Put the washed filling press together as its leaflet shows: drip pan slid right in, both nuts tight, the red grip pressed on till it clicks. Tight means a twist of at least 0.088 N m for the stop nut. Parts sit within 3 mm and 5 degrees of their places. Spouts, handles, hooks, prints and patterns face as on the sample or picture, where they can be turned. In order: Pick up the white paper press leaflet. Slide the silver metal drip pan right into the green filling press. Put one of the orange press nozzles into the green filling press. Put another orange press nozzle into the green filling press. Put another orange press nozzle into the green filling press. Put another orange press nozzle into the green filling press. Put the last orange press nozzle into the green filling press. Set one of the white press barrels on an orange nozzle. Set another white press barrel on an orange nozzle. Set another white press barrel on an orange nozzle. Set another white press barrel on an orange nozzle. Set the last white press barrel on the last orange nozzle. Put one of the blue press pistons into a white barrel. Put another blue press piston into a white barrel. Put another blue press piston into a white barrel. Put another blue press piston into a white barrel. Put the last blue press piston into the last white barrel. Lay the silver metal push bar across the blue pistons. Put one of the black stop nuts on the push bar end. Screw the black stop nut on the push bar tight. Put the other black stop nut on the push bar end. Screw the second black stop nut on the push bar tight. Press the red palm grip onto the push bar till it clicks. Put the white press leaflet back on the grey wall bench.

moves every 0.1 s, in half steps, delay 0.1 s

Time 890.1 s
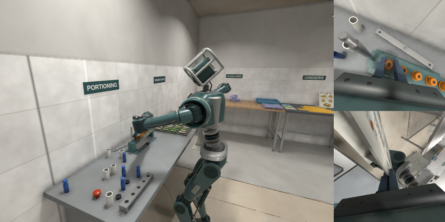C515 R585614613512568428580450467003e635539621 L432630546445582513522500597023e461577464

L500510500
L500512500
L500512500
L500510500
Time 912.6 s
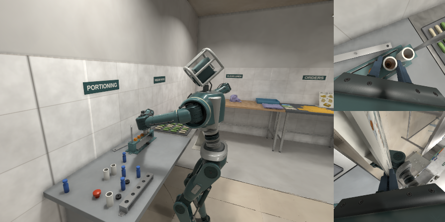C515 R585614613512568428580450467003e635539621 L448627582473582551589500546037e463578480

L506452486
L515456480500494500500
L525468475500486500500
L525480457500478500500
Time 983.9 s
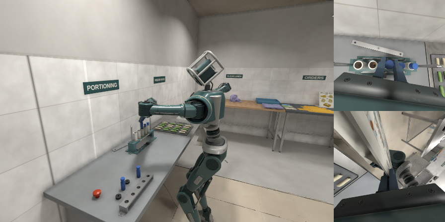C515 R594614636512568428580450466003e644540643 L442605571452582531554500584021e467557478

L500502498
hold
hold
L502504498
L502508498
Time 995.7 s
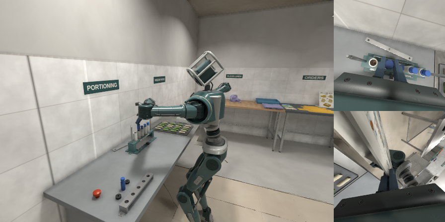C515 R594614636512568428580450466003e644540642 L438605558447582522539500592021e468558471

hold
L500502498
L500504498
L500508498
L500510498
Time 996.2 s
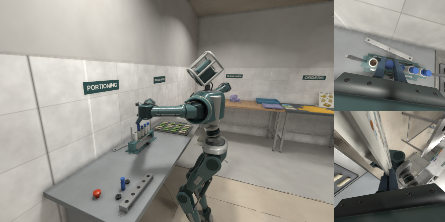C515 R594614636512568428580450466003e644540642 L438606558447582522539500592021e468558471

L500510500
L500510500
L502512500
L502512500
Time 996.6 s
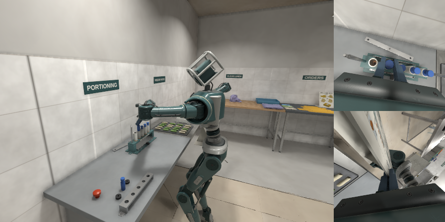C515 R594614636512568428580450466003e644540642 L438608558447582522539500592021e468559471

L500512498
L500514498
L500514500500500498500
L500514500
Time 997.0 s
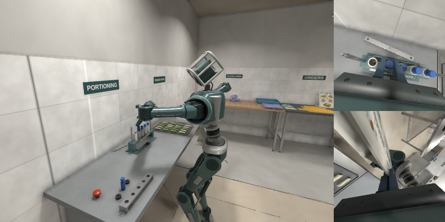C515 R594614636512568428580450466003e644540642 L438610558447582522539500592021e468560471

L500514500
L500514500
L500514500
L500514498
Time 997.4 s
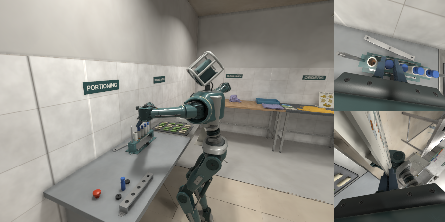C515 R594614636512568428580450466003e644540642 L438612558447582522539500592021e468561471

L500514498
L500514498
L500512500
L502512500
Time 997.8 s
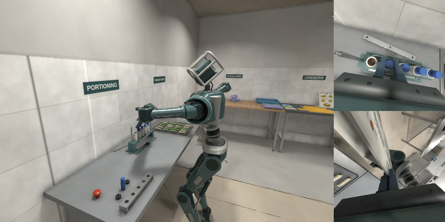C515 R594614636512568428580450466003e644540642 L438615558447582522539500592021e468563471

L500514500
L500514500
L500514500
L502514498
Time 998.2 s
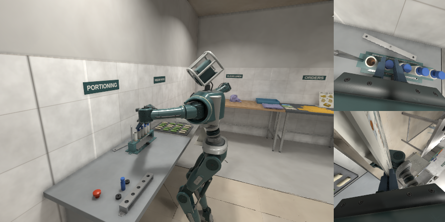C515 R594614636512568428580450466003e644540642 L437617558447582522539500592021e468564471

L502514498
L500514500
L500514500
L500518500
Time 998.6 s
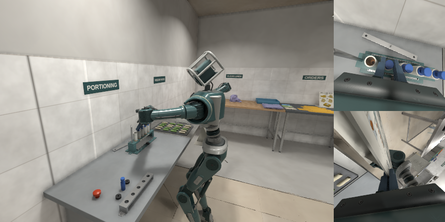C515 R594614636512568428580450466003e644540642 L438619558447582522539500592021e468565471

L500522498
L500502500
hold
hold
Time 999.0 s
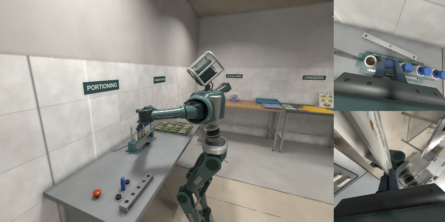C515 R593614636512568428580450466003e644540642 L438619558447582522539500592021e468565471

hold
hold
hold
L500502498500500500510
hold
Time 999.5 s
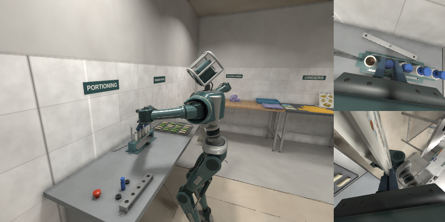C515 R594614636512568428580450466003e644540642 L438619558447582522539500592021e468565471

hold
hold
L500492500
L504482500
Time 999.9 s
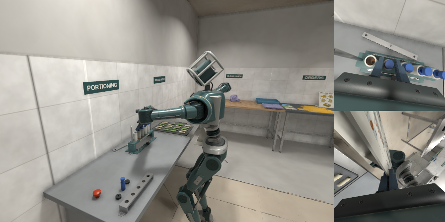C515 R594614636512568428580450466003e644540642 L438619558447582522539500592031e468565471

L508470494500498500500
L510460486500494500500
L509460468500488500500
L503472440500478500500
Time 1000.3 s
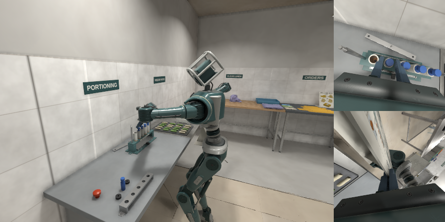C515 R594614636512568428580450466003e644540642 L439612556446582521536500593031e468562470

L496486414500470500511
L488494400500466500500
L486500394500462500500
L488506392498462500500
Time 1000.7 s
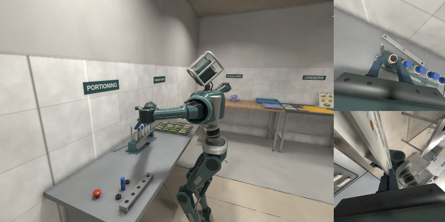C515 R594614636512568428580450466003e644540642 L438609534443582506510500599042e472561456

L490510392498462500500
L490512392500462500500e533498437
L492512392500462500500e535496443
L494512392500462500500
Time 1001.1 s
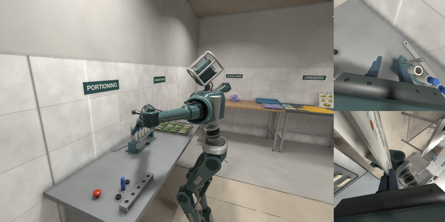C515 R594614636512568428580450466003e644540642 L436611510443582490482500598042e479561442

L494514392498462500500
L496516392498462500500
L498518392500462500500
L500518392500462500500
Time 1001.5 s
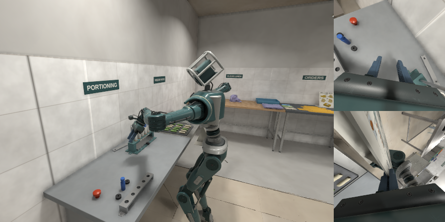C515 R594614636512568428580450466003e644540642 L435614490448582476458500591042e486561434

L502520394500462500500
L504520394500462500500
L504522394498462500500
L506524396498462500500
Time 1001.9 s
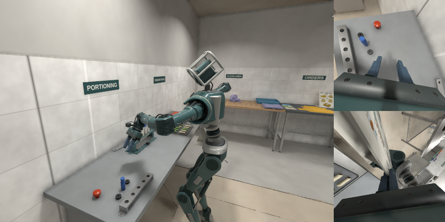C515 R594614636512568428580450466003e644540642 L436619464458582461431500573042e498562423

L508526398500462500500
L510528398500462500500
L512532402500464500500
L512536412500468500500
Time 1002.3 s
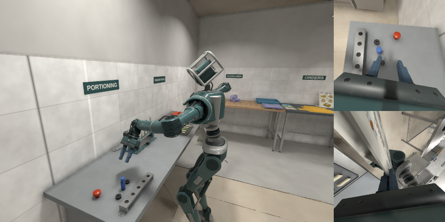C515 R594614636512568428580450466003e644540642 L438626442471582450414500551042e506562418

L509538434500474500500
L503532462498484500500
L500522486
L500510498500498500500
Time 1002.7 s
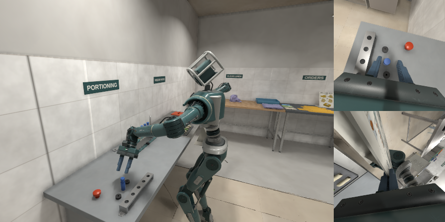C515 R594614636512568428580450466003e644540642 L439632432478582447408500539042e507562417

L500502500
hold
hold
L498512496
L498526492
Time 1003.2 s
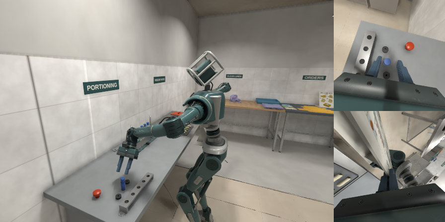C515 R594614636512568428580450466003e644540642 L439633432478582447408500539042e506562418

L498538490500502500500
L498542492
L498538494
L498530496
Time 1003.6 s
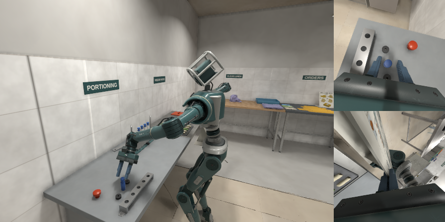C515 R594614636512568428580450466003e644540642 L438641430478582447408500539042e504564419

L500516496
hold
L500500500
L500500500502500500475
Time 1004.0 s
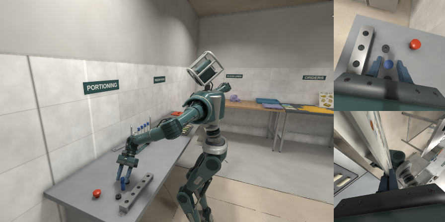C515 R594614636512568428580450466003e644540642 L438644430477582447408500539042e504564419

hold
L500500500500500500500
hold
hold
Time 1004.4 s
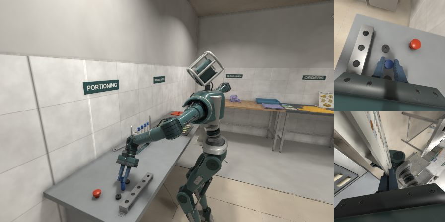C515 R594614636512568428580450466003e644540642 L438644430477582447408500539022e504564419

hold
L500498500
L500488500500500500495
L500476502
L498464510500506500500
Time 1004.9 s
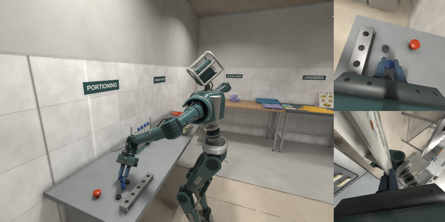C515 R594614636512568428580450466003e644540642 L438641430477582447408500539021e505564419

L493454524500512500500
L489448550500522500500
L488444572500528500500
L490446588500532500500
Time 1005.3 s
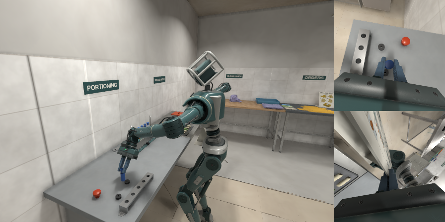C515 R594614636512568428580450466003e644540642 L436630440470582451415500553021e506562418

L492448594500534500500
L496452596500534500500e472494515
L498456598500534498500e468494517
L500458600500534500500e464494523
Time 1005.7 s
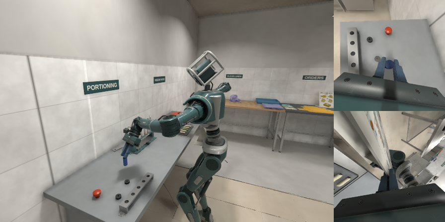C515 R594614636512568428580450466003e643539642 L435620461458582461431500573021e500561421

L502458600500532500500
L504460600500532500500
L506462602500534500500
L508464602500534500500
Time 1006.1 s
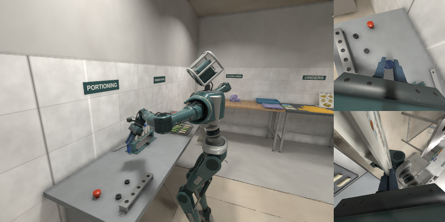C515 R594614636512568428580450466003e644540642 L436611482450582472451500587021e491561428

L510466602502534500500
L510468604502534500500
L510468604500534500500e457486553
L508472606500534498500e457484557
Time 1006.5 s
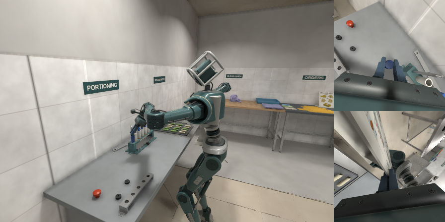C515 R594614636512568428580450466003e644540642 L438604502445582484472500596021e484560436

L508476606500534498500e459488563
L506480608500534500500e463486563
Re500500500 L502486608502534502500e467490567
L492494604502532500500
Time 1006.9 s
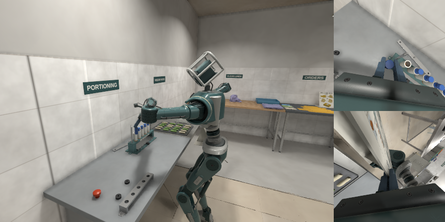C515 R594614636512568428580450466003e644540642 L440599528443582500500500600021e473556453

L482504596500530500500
L470516573500526500500
L467522549502522500500
L476524523502514500500
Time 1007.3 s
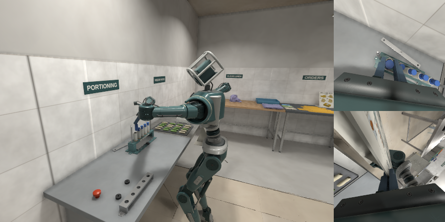C515 R594614636512568428580450466003e644540642 L435601544444582510518500598021e470557463

L488522508
L496514502
hold
L500500498500500500500
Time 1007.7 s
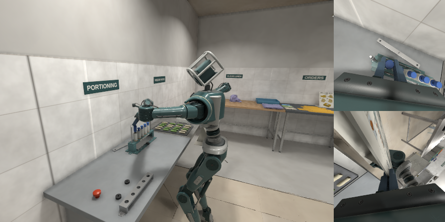C515 R594614636512568428580450466003e644540642 L433605546444582513522500597021e469559464

hold
hold
L498504498
L498508498
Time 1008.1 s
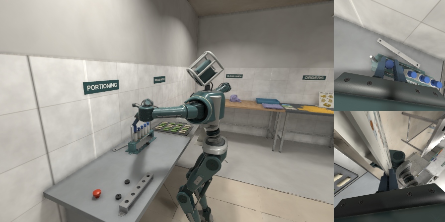C515 R594614636512568428580450466003e644540642 L433605546444582513523500597021e469559464

L498512498
L498512498
L500512498
L500510500
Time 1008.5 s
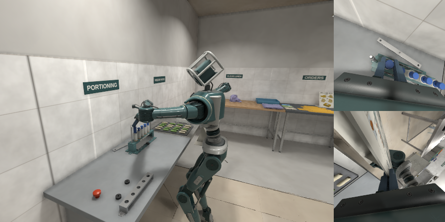C515 R594614636512568428580450466003e644540642 L432607546444582513522500597021e469560464

L500510500
L500512500
L500514500
L500514498
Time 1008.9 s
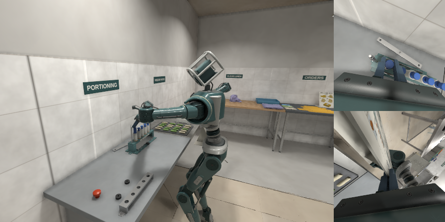C515 R594614636512568428580450466003e644540642 L432609546444582513522500597021e469561464

L500516498
L500516498
L500516500
L500516500
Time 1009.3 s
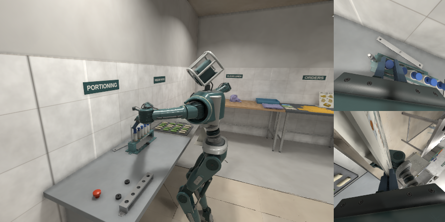C515 R594614636512568428580450466003e644540642 L433611546444582513523500597021e469562464

L500514498
L500514498
L500516498
L500516498
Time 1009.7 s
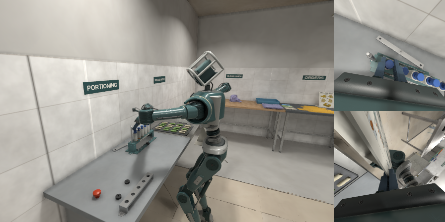C515 R594614636512568428580450466003e644540642 L433614546444582513522499597021e469563464

L500516498
L500516498
L500516498
L500516498
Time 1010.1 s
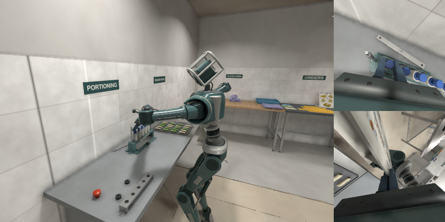C515 R594614636512568428580450466003e644540642 L433616546444582513522500597021e469564464

L500516500
L500516500
L500516498
L500516498
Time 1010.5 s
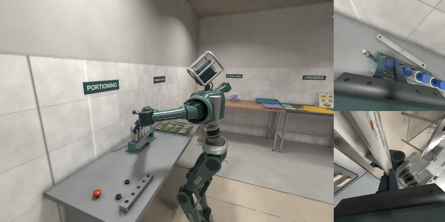C515 R594614636512568428580450466003e644540642 L433619546444582513523500597021e469566464

L500516498
L500520498
L498502500500500500500
L500502498498500498500
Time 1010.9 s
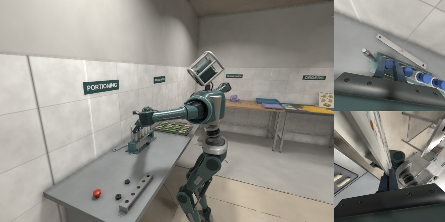C515 R594614636512568428580450466003e644540642 L433619546443581514522499597021e470566464

hold
hold
hold
L500502500
L500502500500500500510
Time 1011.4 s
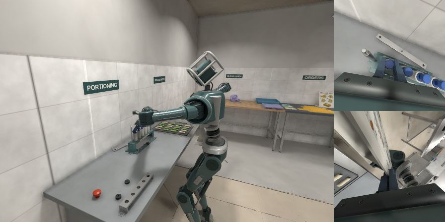C515 R594614636512568428580450466003e644540642 L432619546444582513522500597021e469566464

L500502498500500498500
hold
hold
hold
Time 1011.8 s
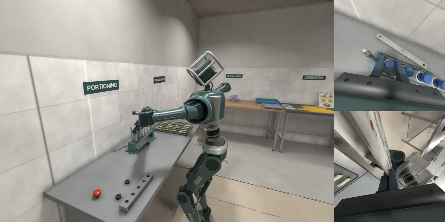C515 R594614636512568428580450466003e644540642 L432619545444582513522500597031e470566464

L502490500
L506478500
L508466498
L510462498498502498500
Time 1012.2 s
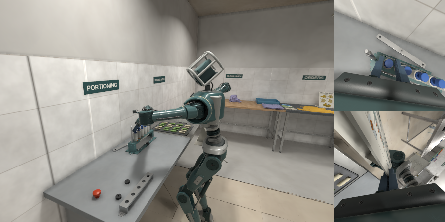C515 R594614636512568428580450466003e644540642 L433616546444582513523499597031e470565464

L500470510498504496500
L483484526498504494500
L463506541496506488500
L447528555494510484497
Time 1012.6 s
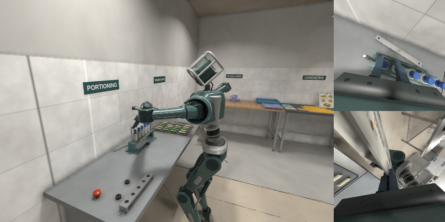C515 R594614636512568428580450466003e644540642 L430612550449585513526500597031e468562469

L441550561494512482500
L443564561494512482500
L455578555494512480500
L465588549494514482500
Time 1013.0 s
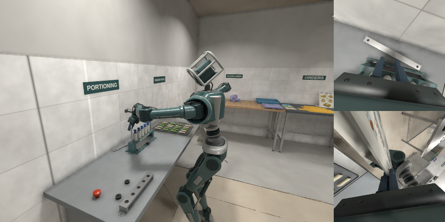C515 R594614636512568428580450466003e644540642 L419625563464592513534500594028e467568487

L479594536492512484500
L494592522492510484500
L500574512494508488500
L498550504498506494500
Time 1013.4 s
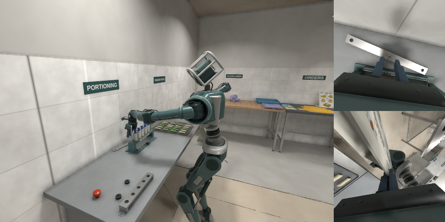C515 R594614636512568428580450466003e644540642 L416642569476596511541500591028e469575499

L498524502
L500508500500500500500
hold
hold
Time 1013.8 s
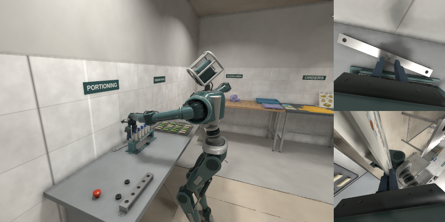C515 R594614636512568428580450466003e644540642 L416646569477597511543500590028e470578503

L498508500
L496518502
L496528504
L496532506500498502500
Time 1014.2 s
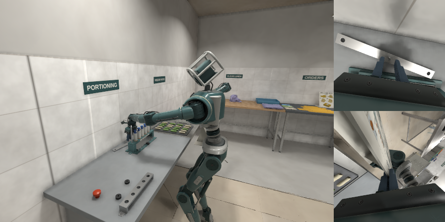C515 R594614636512568428580450466003e644540642 L415650569477597511543500591028e471580505

L496528504
L498520502
L498510500
hold
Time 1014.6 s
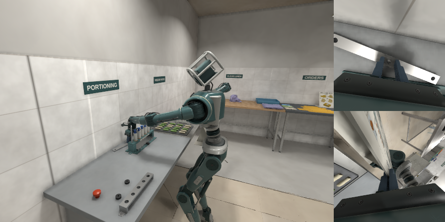C515 R594614636512568428580450466003e644540642 L415654570476597510542501591028e473582507

hold
L500500500500500500472
hold
hold
